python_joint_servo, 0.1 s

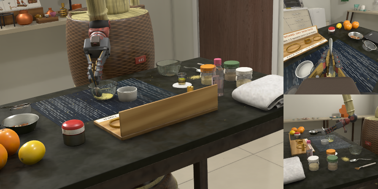R joints 50 33 40 125 -4 -79 -1, 370 -374 91, 61 -62 -49, -71 -70 0, 7. Torso joints 251. Camera 1655 -1292 540, -71 63 -32, 68 73 -6
arm.servo_j([0.866, 0.572, 0.706, 2.174, -0.064, -1.370, -0.023])
arm.gripper.move(0.007)
torso.move(0.251)

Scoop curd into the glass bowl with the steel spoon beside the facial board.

arm.servo_j([0.770, 0.570, 0.694, 2.160, 0.024, -1.341, 0.004])
arm.gripper.move(0.000)
